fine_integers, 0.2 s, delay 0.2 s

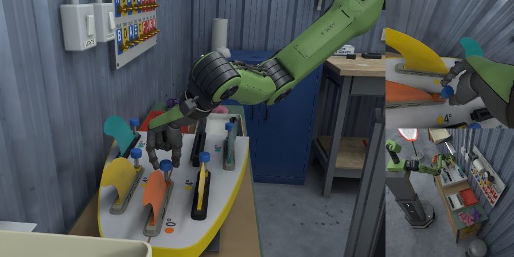R 465 -528 158, 0 0 -100, -16 -99 0, 3, tips -1 35 124, 30 61 126, 7 44 70, -10 42 62. Base. Camera 1016 -198 485, -84 -41 -36, -44 90 1
46455,-52760,15814,31277,-2573,26,311,-67,3461,12436,2975,6103,12595,691,4441,7019,-1003,4152,6193,0,0,0

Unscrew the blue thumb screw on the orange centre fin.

46467,-52758,15787,31255,-2573,41,1678,1195,2482,12414,1802,6977,12554,685,4450,6956,-1002,4150,6202,2,0,-1
